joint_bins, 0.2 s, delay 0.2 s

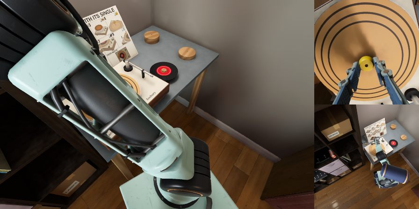R joints -53 32 -53 104 -156 -57 70, 494 74 950, 2 -9 -100, 98 19 0, 35. Torso joints 314. Base. Head -29 53. Camera -16 99 1442, 52 -29 -80, -49 -87 0

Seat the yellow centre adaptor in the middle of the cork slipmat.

125 132 124 129 134 128 123 47 128 128 128 128 128 128
